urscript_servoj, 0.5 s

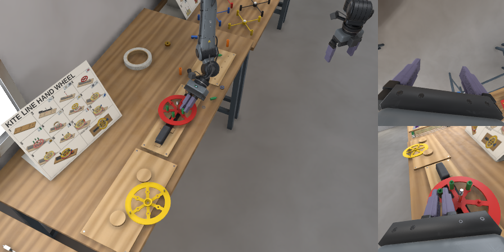R joints 14 40 -90 39 28 -47 -52, 328 -628 878, 46 -74 -49, -85 -53 1, 11. L joints 16 -10 -31 84 0 -103 32, 463 -18 1117, 0 0 -100, 0 100 0, 94. Torso joints 741. Base. Camera 1260 -938 2097, -55 20 -81, 34 94 0
servoj([0.2491, 0.6934, -1.5661, 0.6807, 0.4931, -0.8205, -0.9016]) # right
rq_move(224) # right
servoj([0.2844, -0.1731, -0.5359, 1.4697, 0.0029, -1.8013, 0.5577]) # left
rq_move(0) # left
set_torso([0.741])
set_base([0.000, 0.000, 0.0000])

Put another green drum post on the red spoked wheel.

servoj([0.2497, 0.6789, -1.5593, 0.6583, 0.4730, -0.8004, -0.8915]) # right
rq_move(254) # right
set_base([0.000, 0.000, 0.0003])
